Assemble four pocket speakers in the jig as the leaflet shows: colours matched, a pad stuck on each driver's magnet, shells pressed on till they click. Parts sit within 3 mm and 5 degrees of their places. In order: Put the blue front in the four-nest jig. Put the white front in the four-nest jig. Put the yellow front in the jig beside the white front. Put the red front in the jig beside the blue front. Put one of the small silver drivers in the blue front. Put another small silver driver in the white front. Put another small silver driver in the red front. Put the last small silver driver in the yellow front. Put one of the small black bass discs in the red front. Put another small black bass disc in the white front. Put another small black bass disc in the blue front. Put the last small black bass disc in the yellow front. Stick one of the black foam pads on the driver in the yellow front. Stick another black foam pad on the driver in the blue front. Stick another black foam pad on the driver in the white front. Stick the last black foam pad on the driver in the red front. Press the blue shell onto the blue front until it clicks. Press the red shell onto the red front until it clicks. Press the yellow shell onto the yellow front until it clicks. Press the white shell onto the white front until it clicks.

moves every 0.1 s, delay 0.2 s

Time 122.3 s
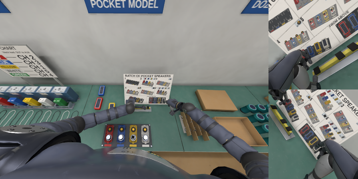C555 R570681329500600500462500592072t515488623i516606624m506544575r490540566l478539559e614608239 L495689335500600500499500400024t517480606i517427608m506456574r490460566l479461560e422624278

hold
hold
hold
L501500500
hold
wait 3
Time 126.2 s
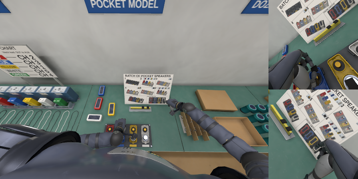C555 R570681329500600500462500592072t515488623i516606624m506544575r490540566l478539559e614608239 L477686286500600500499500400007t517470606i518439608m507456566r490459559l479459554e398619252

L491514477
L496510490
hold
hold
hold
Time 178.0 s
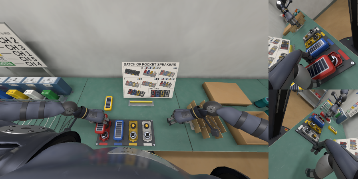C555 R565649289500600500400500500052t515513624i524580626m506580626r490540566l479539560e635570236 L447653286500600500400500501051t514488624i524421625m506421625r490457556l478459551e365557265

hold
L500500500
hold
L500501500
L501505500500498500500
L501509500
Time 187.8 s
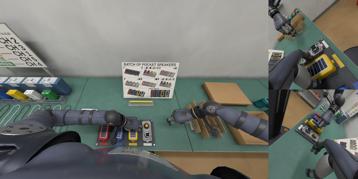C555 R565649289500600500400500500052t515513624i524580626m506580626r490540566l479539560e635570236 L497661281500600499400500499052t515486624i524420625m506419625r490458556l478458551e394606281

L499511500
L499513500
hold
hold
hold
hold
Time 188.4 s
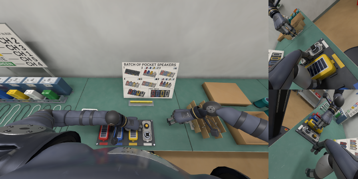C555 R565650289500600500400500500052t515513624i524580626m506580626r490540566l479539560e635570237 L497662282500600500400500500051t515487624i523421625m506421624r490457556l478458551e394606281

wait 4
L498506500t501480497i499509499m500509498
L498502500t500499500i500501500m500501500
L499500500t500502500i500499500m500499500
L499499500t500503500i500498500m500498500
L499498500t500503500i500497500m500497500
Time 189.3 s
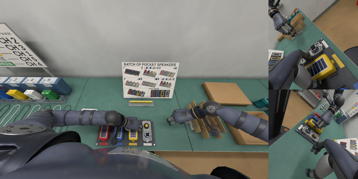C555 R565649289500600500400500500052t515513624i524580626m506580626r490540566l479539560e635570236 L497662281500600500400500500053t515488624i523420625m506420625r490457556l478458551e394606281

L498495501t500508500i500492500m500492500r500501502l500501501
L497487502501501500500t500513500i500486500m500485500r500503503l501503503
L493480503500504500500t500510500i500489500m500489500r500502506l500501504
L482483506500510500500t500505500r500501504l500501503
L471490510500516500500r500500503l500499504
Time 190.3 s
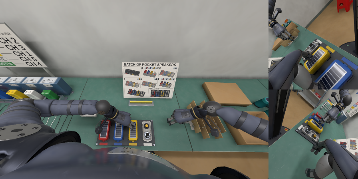C555 R565649289500600500400500500052t515513624i524580626m506580626r490540566l479539560e635570236 L480653287499600500405499530082t515502624i523405625m506405625r490460564l479461559e381585286

L465500513499519500500
L465500513499519500500
L466500513500519500500
L466500513500519500500
L465500513500519501500
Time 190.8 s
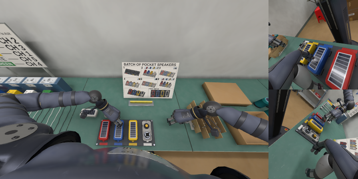C555 R565649289500600500400500500052t515513624i524580626m506580626r490540566l479539560e635570236 L461653294500600500421500561082t515502624i523405625m506405625r490460566l479461559e376577284

L465501513500519501500
L466501513500519501500
L466500513500519500500
L466500513500519500500
L465500513500519501500
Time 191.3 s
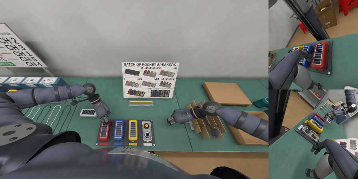C555 R565649289500600500400500500052t515513624i524580626m506580626r490540566l479539560e635570236 L444653300500600500444500583082t515502624i523405625m506405625r490460566l479461559e375574283

L465500513500519501500e500495503
L465500513500519501500e499494502
L466501513500518501500e499495501
L467504512500518501500
L469508511500517500500
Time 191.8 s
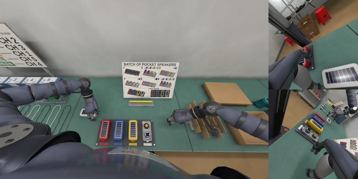C555 R565649289500600500400500500052t515513624i524580626m506580626r490540566l479539560e635570236 L425653308500600500477500597082t515502624i523405625m506405625r490460566l479461559e374571284

L477514508500513500500
L486518505500508501500
L494513502
hold
hold
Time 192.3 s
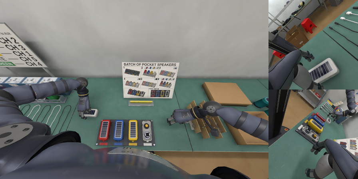C555 R565649289500600500400500500052t515513624i524580626m506580626r490540566l479539560e635570236 L411659313500600500504500600082t515502624i523405625m506405625r490460566l479461559e375572285

hold
L501508500t500495500i500505500m500506500
L501516501501501499500
L500517500t500495500i500505500m500506501
L500512500500500500500t500495500i500505500m500505501
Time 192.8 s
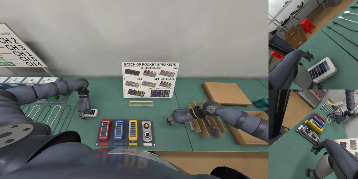C555 R565649289500600500400500500052t515513624i524580626m506580626r490540566l479539560e635570236 L411661313500600500503500600080t515501624i523406625m506406625r490460566l479461559e375573286

L500506499t500495500i500505500m500505500
L500502500t500495500i500505500m500505500
Lt500495500i500505500m500505500
Lt500496500i500505500m500505500
Lt500496500i500505500m500505500
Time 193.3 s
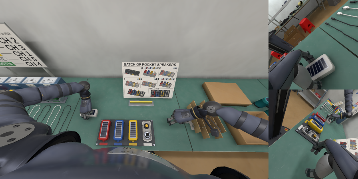C555 R565649289500600500400500500052t515513624i524580626m506580626r490540566l479539560e635570236 L411667313500600500504500600063t515492624i523414625m506415625r490460566l479461559e377576286

Lt500496500i500505500m501500500
Lt500499500i501500500m500501500
Lt500486499i500506500m500507499r500500499l500500499
Lt501473496i499512499m500513497r500500497l500500497
Lt502463491i498518497m500518495l501500497
Lr500500497
Lt503463490i498520496m499520494r500500497l501499497
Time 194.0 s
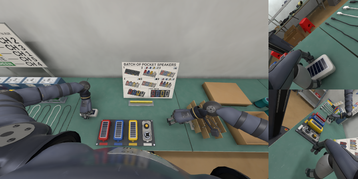C555 R565649289500600500400500500052t515513624i524580626m506580626r490540566l479539560e635570236 L411667313500600500504500600053t515488624i524420626m506420626r490460564l479461558e377576286

hold
L500498500r500500497l500500498
L500489500m500519495r500500497l500500498
L502479499500499500500
L512470496500495500500
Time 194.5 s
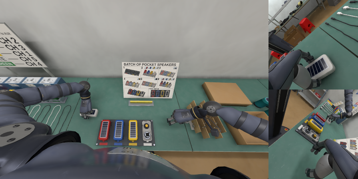C555 R565649289500600500400500500052t515513624i524580626m506580626r490540566l479539560e635570236 L411666313500600500504500600052t515487624i523420625m506420625r491460560l479460554e376575286

L524467493500490500500r499499499l500499499
L535476490500486500500
L542489488500482500500
L546498486499481500500r500499499l500499499e505506506
L546500486500481499500e506506507
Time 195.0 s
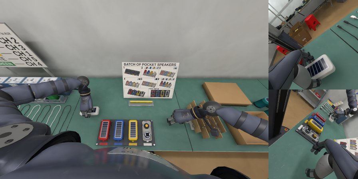C555 R565649289500600500400500500052t515513624i524580626m506580626r490540566l479539560e635570236 L420653310500600501491499600051t515487624i523420625m507420625r490459558l479460552e374571284

L546500487500481499500
L546500486500480499500r500499499
L547500486500480499500
L546500487500480499500
L546500487500481500500
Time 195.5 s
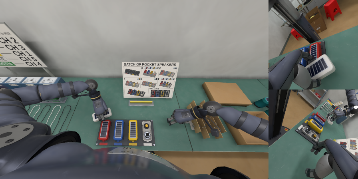C555 R565649289500600500400500500052t515513624i524580626m506580626r490540566l479539560e635570236 L448652302499600500453499588051t515487624i523420625m507420625r490458556l478459551e378576288

L546500486500481500500
L546500486500480499500e512512509
L545500486500480499500e514514509
L545500487501481499500
L546500486501481499500
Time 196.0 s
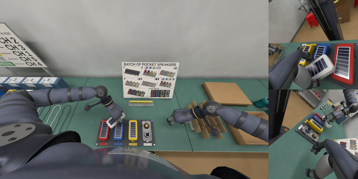C555 R565649289500600500400500500052t515513624i524580626m506580626r490540566l479539560e635570236 L473652295499600500424500565051t515487624i523420625m507420625r490458556l478459551e385584293

L546500486500481500500
L546500486500480500500t504463490r500499500
L546500486500480499500
L546499486501480499500
L545500487501481500500
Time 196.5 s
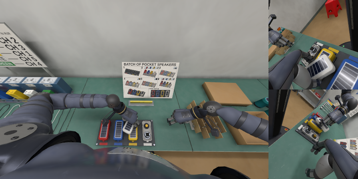C555 R565649289500600500400500500052t515513624i524580626m506580626r490540566l479539560e635570236 L495652288499600500407499538051t515487624i523420625m507420625r490458556l478459551e396595296

L542502488500482500500
L534505490500485500500
L523506493501490500500
L511505496501495500500
hold
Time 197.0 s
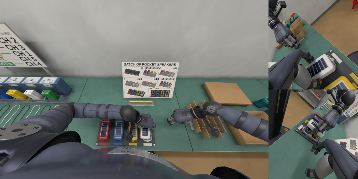C555 R565649289500600500400500500052t515513624i524580626m506580626r490540566l479539560e635570236 L519653282499600499400499504051t516487625i523420625m507420625r490457556l478459551e417614292

L500500500
L500500500500500499500
L500500500
hold
hold
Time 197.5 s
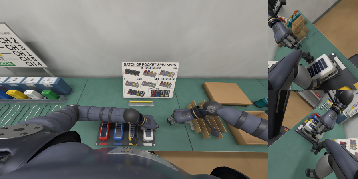C555 R565649289500600500400500500052t515513624i524580626m506580626r490540566l479539560e635570236 L521654281500600500400500501051t516487625i523420625m507420625r490457556l478459551e418615291

L499504501
L499509501500501501500
L500511500
L500509500500501500500
L500507500
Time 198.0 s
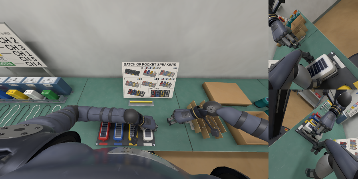C555 R565649289500600500400500500052t515513624i524580626m506580626r490540566l479539560e635570236 L521657281499600500400499502051t516487625i523420625m507420625r490457556l478459551e418615291

L500507500
L500507500
L500507500
L500507500
L499509500
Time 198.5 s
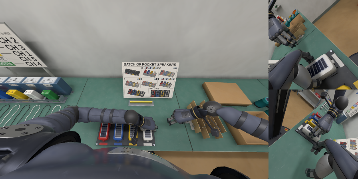C555 R565649289500600500400500500052t515513624i524580626m506580626r490540566l479539560e635570236 L521661281500600500400500502051t516487624i523420625m507420625r490457556l478459551e417616290

L499512500
L498514500
hold
hold
hold
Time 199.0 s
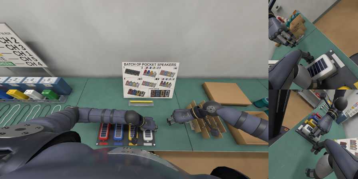C555 R565649289500600500400500500052t515513624i524580626m506580626r490540566l479539560e635570237 L522662282501600500400501502051t516488624i523422625m507422625r490457556l478459551e418616290

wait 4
L498507500t501471494i499513498m499513497
L498503500t500490499i500505499m500505499
L498501500t500501500i500499500m500499500
L498500500t500502500i500498500m500498500
L498499500t500503500i500497500m500497500
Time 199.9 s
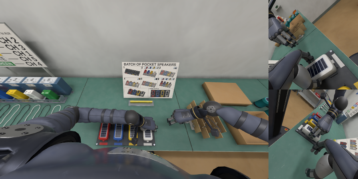C555 R565649289500600500400500500052t515513624i524580626m506580626r490540566l479539560e635570236 L521661281500600500400500502052t516489624i523421625m506421625r490457556l478459551e418616290

L498496500t500504500i500497500m500497500
L496487501t500510500i500488500m500488500r500501502l500501501
L492479503t500511500i500486500m500485500r500502506l500502505
L477478508t499508500i500490500m500490500r500501504l500501504
L461482512t499503500r500501503l500501503
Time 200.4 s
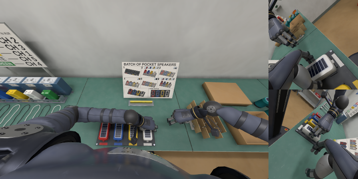C555 R565649289500600500400500500052t515513624i524580626m506580626r490540566l479539560e635570236 L520657281500600500400500502071t516497624i523411625m506411625r490458557l478459552e416614291

L451487514r500500502l500500502
L449490515t500499500
L449491516r500500502l501500502
L450491516r500500502
L450492516l500500502
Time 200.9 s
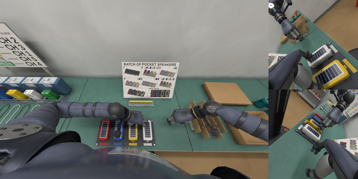C555 R565649289500600500400500500052t515513624i524580626m506580626r490540566l479539560e635570236 L500650287500600500400500502083t515502624i524404625m506404625r490459562l478460557e396602290

L450492516r500500502l500500502
L450492515
L453493514
L462494512r500501501
L473496509
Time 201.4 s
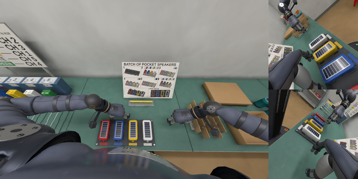C555 R565649289500600500400500500052t515513624i524580626m506580626r490540566l479539560e635570236 L470644297500600500400500502082t515502624i524404625m506404625r490459565l478461559e371572278

L486498505
L495500502500500500500
hold
hold
hold
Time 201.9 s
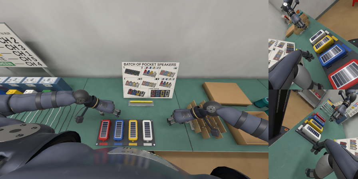C555 R565649289500600500400500500052t515513624i524580626m506580626r490540566l479539560e635570236 L460643300500600500400500502082t515502624i524404625m506404625r490460566l478461560e368566274

hold
hold
hold
hold
hold
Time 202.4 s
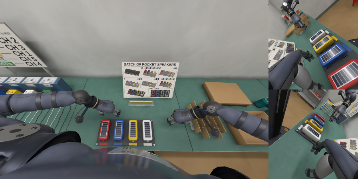C555 R565649289500600500400500500052t515513624i524580626m506580626r490540566l479539560e635570236 L460643300500600500400500502082t515502624i524404625m506404625r490460566l478461560e368566274

hold
hold
hold
hold
hold
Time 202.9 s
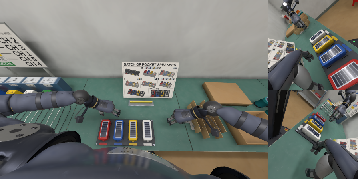C555 R565649289500600500400500500052t515513624i524580626m506580626r490540566l479539560e635570236 L460643300500600500400500502082t515502624i524404625m506404625r490460566l478461560e368566274

done
